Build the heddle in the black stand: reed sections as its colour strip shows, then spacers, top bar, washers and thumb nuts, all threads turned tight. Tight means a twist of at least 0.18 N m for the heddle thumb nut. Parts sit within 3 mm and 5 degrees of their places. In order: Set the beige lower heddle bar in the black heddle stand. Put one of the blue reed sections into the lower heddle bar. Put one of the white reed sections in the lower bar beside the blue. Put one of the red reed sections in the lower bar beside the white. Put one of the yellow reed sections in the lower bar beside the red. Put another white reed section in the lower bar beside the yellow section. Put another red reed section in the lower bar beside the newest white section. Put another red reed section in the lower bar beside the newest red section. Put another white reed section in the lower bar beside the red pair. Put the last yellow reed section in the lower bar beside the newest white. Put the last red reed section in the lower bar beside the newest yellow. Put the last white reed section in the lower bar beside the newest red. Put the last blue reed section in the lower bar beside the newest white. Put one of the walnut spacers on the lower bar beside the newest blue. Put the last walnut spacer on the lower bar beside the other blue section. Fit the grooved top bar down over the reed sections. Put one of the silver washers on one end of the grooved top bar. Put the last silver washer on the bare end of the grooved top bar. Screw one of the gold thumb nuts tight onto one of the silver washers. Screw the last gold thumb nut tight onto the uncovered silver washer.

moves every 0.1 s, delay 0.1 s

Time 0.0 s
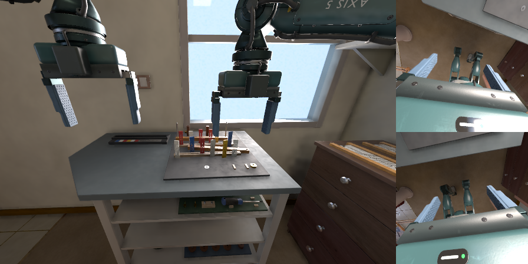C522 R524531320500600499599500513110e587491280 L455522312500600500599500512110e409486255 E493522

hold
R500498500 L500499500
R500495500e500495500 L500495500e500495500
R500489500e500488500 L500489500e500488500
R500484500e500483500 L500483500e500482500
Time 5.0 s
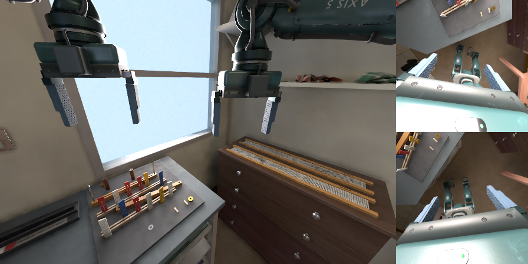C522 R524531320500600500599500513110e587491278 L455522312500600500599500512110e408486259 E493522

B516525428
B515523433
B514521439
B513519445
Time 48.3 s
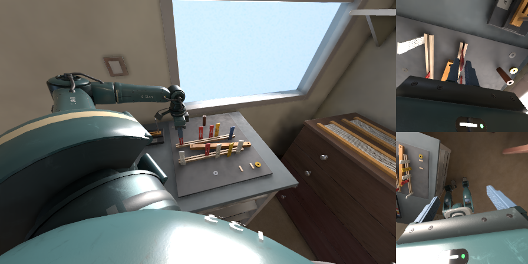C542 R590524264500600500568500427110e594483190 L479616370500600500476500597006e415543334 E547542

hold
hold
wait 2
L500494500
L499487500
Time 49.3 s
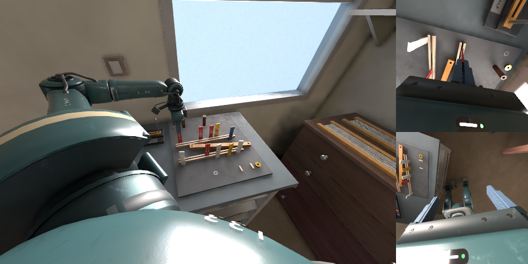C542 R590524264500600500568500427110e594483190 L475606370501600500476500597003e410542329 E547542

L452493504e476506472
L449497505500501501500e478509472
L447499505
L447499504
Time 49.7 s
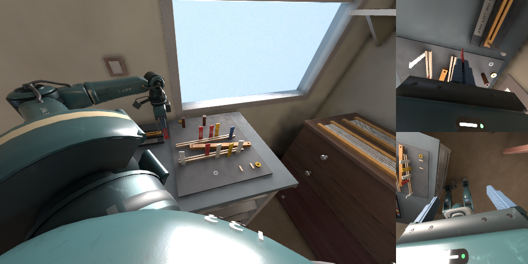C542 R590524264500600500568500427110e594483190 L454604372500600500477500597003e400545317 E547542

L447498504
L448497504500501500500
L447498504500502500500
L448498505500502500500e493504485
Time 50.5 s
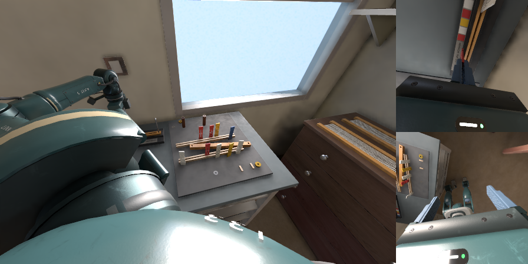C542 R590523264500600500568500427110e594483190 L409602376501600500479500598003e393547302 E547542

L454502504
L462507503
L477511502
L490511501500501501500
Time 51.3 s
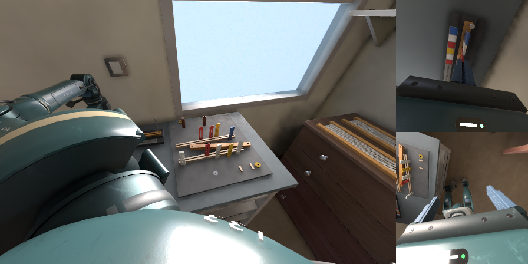C542 R590524264500600500568500427110e594483189 L389606378500600500480500598003e393547303 E547542

hold
L500500500
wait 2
L500501500
L499503500
L498504500
L498505500
L499505500
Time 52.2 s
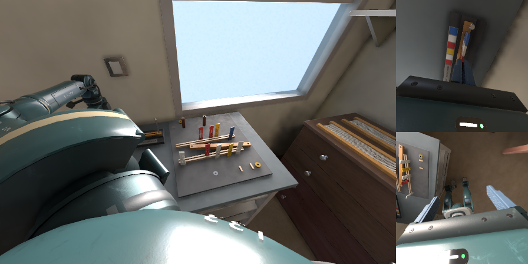C542 R590524264500600500568500427110e594483189 L389608378500600500480500598003e393548303 E547542

L500505499
L500506500
L499506500
L499505500
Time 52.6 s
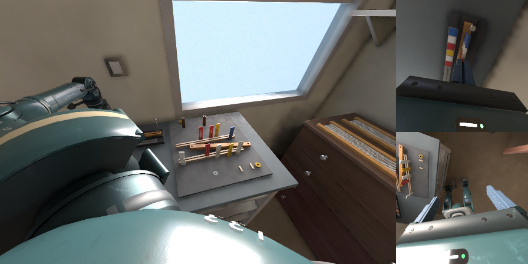C542 R590524264500600500568500427110e594483189 L388610378500600500480500598003e393548303 E547542

L500505500
L500504500
hold
hold
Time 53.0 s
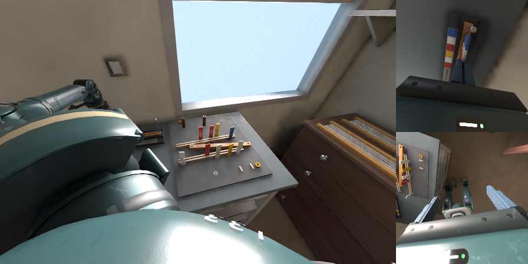C542 R590524264500600500568500427110e594483189 L388612378500600500480500598003e393548303 E547542

hold
L500500500500500500513
hold
hold
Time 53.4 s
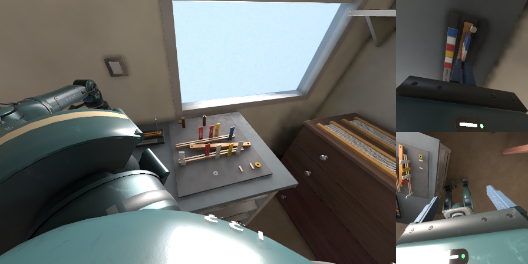C542 R590524264500600500568500427110e594483189 L388612378500600500480500598014e393548303 E547542

hold
hold
hold
hold
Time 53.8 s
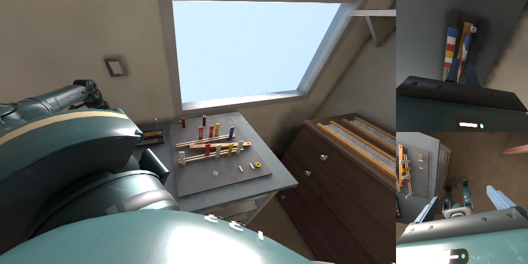C542 R590524264500600500568500427110e594483189 L388612378500600500480500598016e393548303 E547542

L500494500
L503487500e499499498
L511481501e499498499
L521478502500499500504e500498501
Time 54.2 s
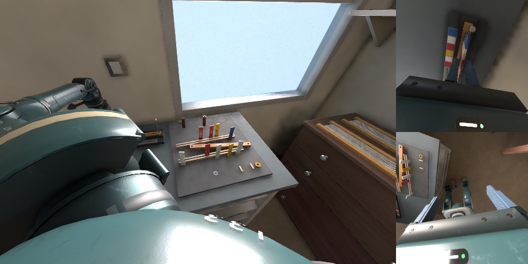C542 R590523264500600500568500427110e594483190 L389608378500600500480500598016e393547303 E547542

L535482503e501497503
L546490504e503499508
L552495504499499500500e505500512
L553496505e506498513
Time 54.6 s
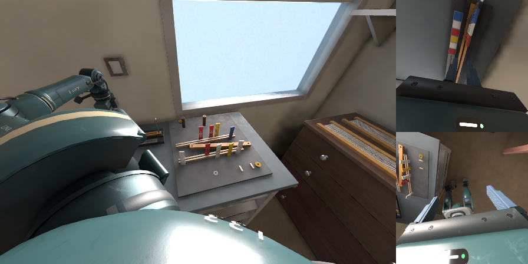C542 R590523264500600500568500427110e594483190 L405601379500600500479500598020e394546306 E547542

L553496505500499500500e508497517
L553496505e509499517
L553496504
L553497504500499499500
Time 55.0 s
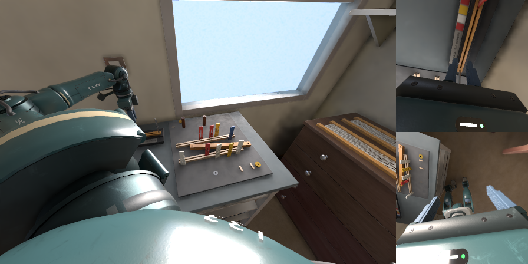C542 R590523264500600500568500427110e594483190 L428600381500600500478500597020e398546314 E547542

L552498504
L553499505
L553500505500499500500
L554500505
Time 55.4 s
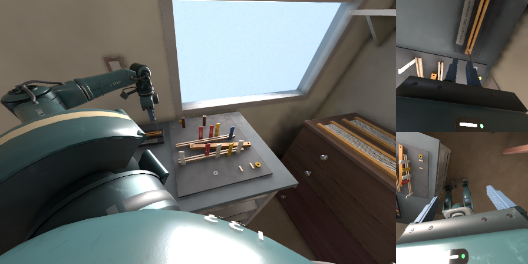C542 R590524264500600500568500427110e594483190 L451599383500600500477500597020e406543325 E547542

L553500504
L553500505
L552500505501499500500
L554500504
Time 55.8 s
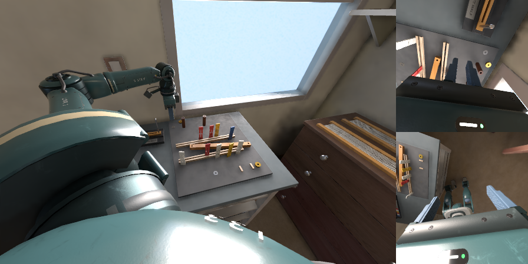C542 R590524264500600500568500427110e594483190 L474599385500600500476500597020e419541337 E547542

L553500504500498500500
L553500505500497499500e541494521
L553501505e542493519
L553500505
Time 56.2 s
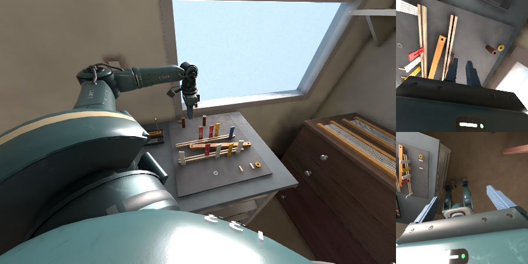C542 R590524264500600500568500427110e594483189 L497599386500600500472500596020e436539346 E547542

L553500504
L553501504
L546505504
L539508503
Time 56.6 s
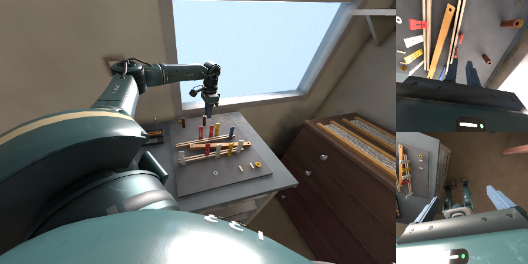C542 R590523264500600500568500427110e594483190 L519600388500600500472500596020e456539351 E547542

L524511502
L511512501
L502507501
hold
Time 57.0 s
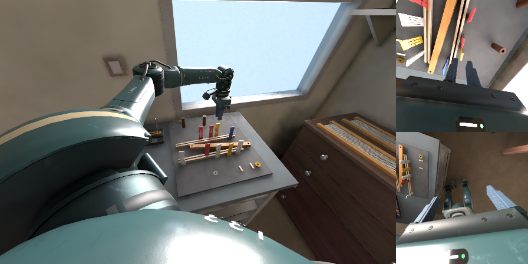C542 R590523264500600500568500427110e594483190 L528604389500600500472500596020e463540351 E547542

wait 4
L500500500
hold
hold
L500506500
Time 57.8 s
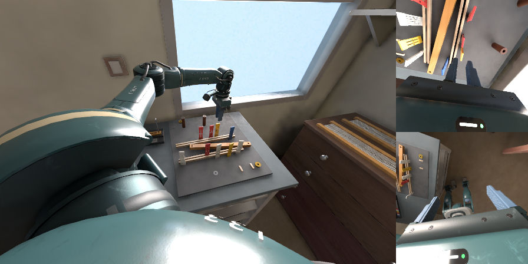C542 R590523264500600500568500427110e594483190 L528604389500600500472500596020e463540351 E547542

L500512500
L500520499
L500523500500501500500
L499521500
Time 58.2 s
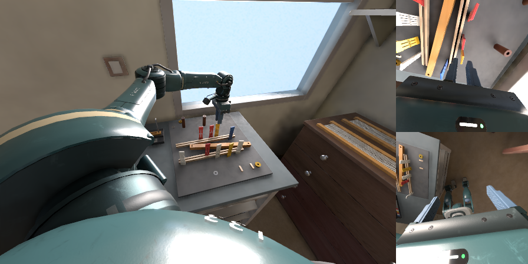C542 R590523264500600500568500427110e594483190 L528612389500600500473500596020e464543351 E547542

L500515500
L500508500
L500503500
hold
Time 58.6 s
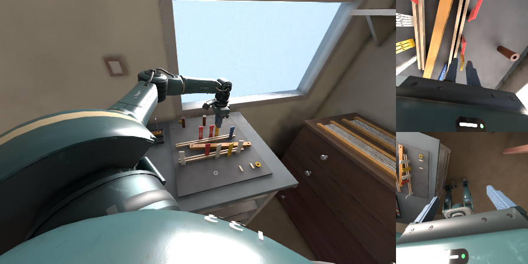C542 R590523264500600500568500427110e594483190 L528616389500600500473500596020e464545351 E547542

L500500500500500500480
hold
hold
hold
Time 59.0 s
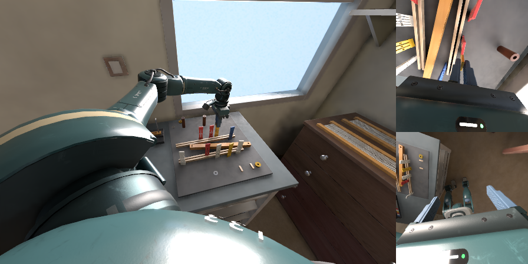C542 R590523264500600500568500427110e594483190 L528616389500600500473500596004e464545351 E547542

hold
hold
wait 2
L500493500
L500485500
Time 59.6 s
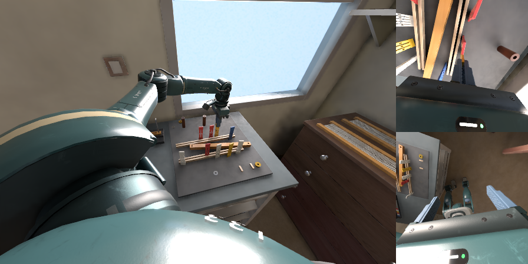C542 R590523264500600500568500427110e594483190 L528615389500600500473500596003e464545351 E547542

L500471500
L499459500e497481500
L498451500
L494451499
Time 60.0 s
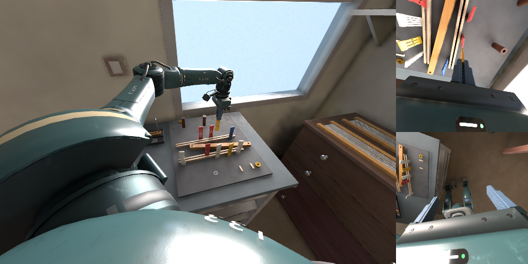C542 R590524264500600500568500427110e594483190 L528599389500600500473500596003e462538351 E547542

L481461498
L467474498
L454485497
L447490496
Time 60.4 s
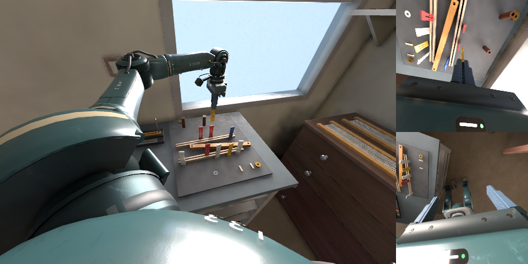C542 R590524264499600500568500427110e594483190 L515586388500600500473500596003e450534350 E547542

L444492496500501501500
L445493496
L446493496499501500500
L445493496499501500500
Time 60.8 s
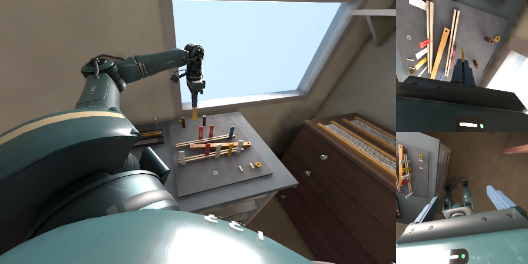C542 R590524264499600500568500427110e594483190 L491583386500600500475500597003e430537343 E547542

L445493495
L445492495
L445493496500501501500
L445493496
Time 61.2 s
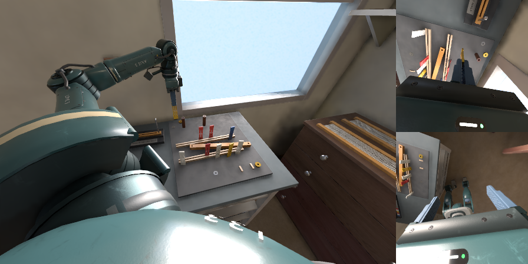C542 R590524264499600500568500427110e594483190 L467580384500600501476499597003e414541333 E547542

L445495496499501500500
L445497496e479513476
L445505496500501500500e480515476
L447514496e482513476
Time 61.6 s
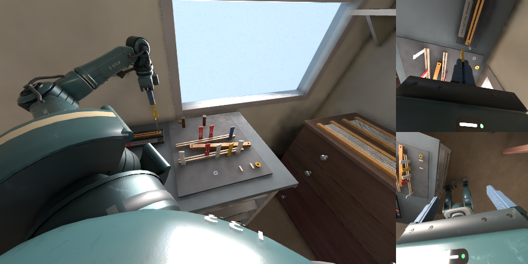C542 R590523264499600500568500427110e594483190 L444579383501600500477500597003e404546322 E547542

L448521496500502501500e482507474
L449523496e484500476
L450524496500501500500e486502476
L450523496500501500500e489504479
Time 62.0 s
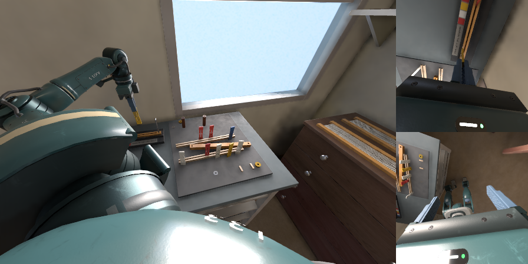C542 R590524264500600500568500427110e594483190 L421588381500600500479500598003e397548311 E547542

L450524496e492505484
L451524496
L456525497
L465525497
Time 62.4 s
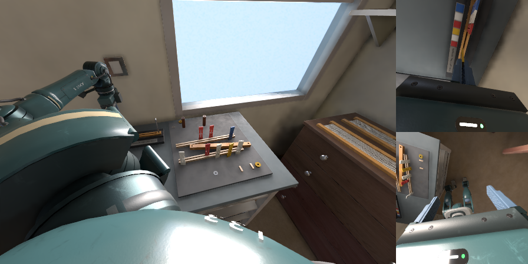C542 R590524264500600500568500427110e594483190 L401599380500600500480500598003e394550305 E547542

L479521498
L490516499
L497508500
hold
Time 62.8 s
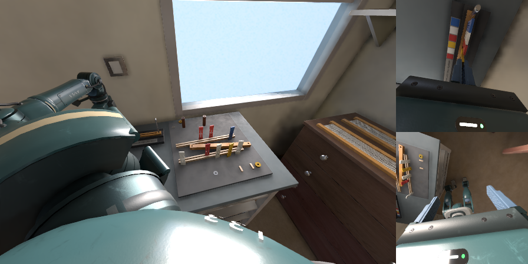C542 R590524264500600500568500427110e594483189 L395606379500600500480500598003e394550304 E547542

L501500500
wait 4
L500501500
L499503500
L498504500
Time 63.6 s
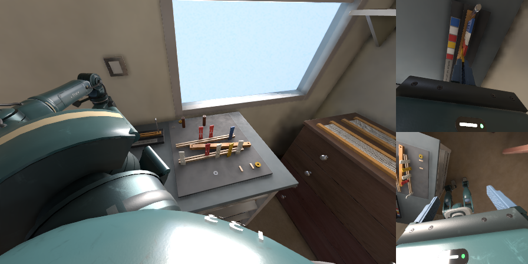C542 R590524264500600500568500427110e594483190 L395607379500600500480500598003e394550304 E547542

L498505500e500503500
L499505500e501506501
L499505500e501505501
L499506500
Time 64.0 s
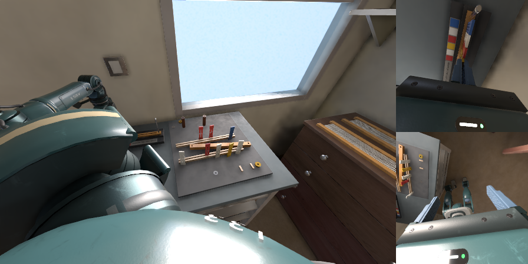C542 R590524264500600500568500427110e594483189 L394609379500600500480500598003e394552304 E547542

L499506499
L499505499
L500505500
L500504500
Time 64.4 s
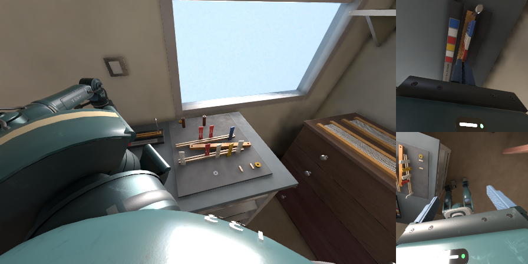C542 R590524264500600500568500427110e594483190 L394611379500600500480500598003e394552304 E547542

hold
hold
L500501500500500500513
hold
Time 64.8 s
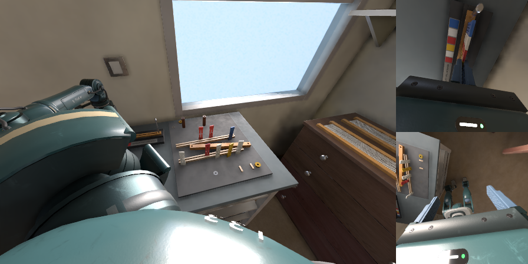C542 R590524264500600500568500427110e594483190 L394612379500600500480500598005e394552304 E547542

hold
hold
hold
hold
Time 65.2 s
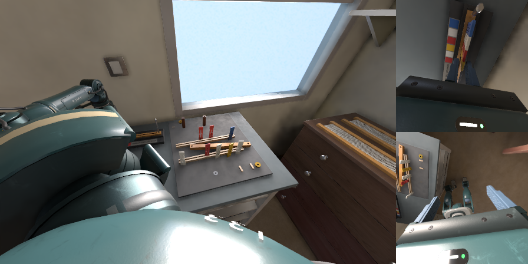C542 R590524264500600500568500427110e594483190 L394612379500600500480500598016e394552304 E547542

L500494500
L502487499
L511480496500501500500
L521478491500502500504
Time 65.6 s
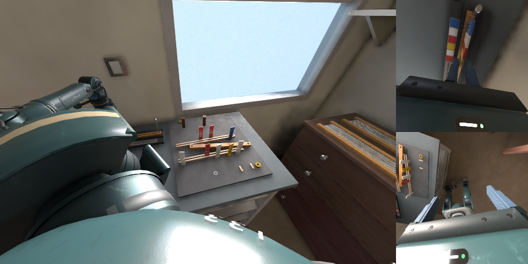C542 R590524264500600500568500427110e594483189 L396607378500600500480500598016e394551303 E547542

L534484485500502500500e496501490
L543493481499502500500e496503488
L549497480500503500500e497502491
L550498479500503500500e498501494
